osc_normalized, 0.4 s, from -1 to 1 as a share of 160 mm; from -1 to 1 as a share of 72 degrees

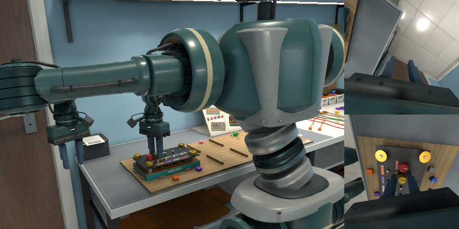R 390 150 72, 0 1 -100, 95 32 0, 28. L 358 435 124, 0 0 -100, -31 95 0, 35. Base. Camera -488 539 448, 86 -45 -24, -48 -88 -6

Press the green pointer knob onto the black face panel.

[0.008, -0.033, 0.118, 0.001, -0.001, 0.011, 0.43, 0.000, 0.000, 0.000, 0.000, 0.000, 0.000, 0.37, 0.000, 0.000, 0.000]
